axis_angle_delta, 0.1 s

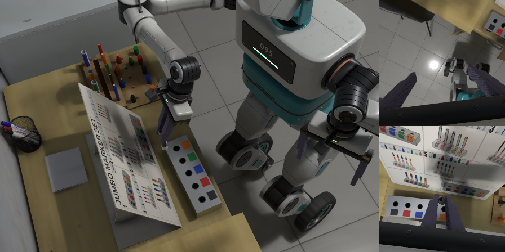R 466 -72 184, 32 -10 -94, -27 -96 1, 17. L 249 330 306, 0 0 -100, 33 -94 0, 128. Base. Camera 820 625 1398, -30 -46 -84, -79 61 -6

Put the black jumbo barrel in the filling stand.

right position: 0.1 5.3 -0.9; rotation: 0.53 -0.24 0.82 1.2; gripper: 0.0
left position: 0.0 0.0 0.0; rotation: -1.00 -0.01 0.02 0.1
base: 0.0 0.0 0.0
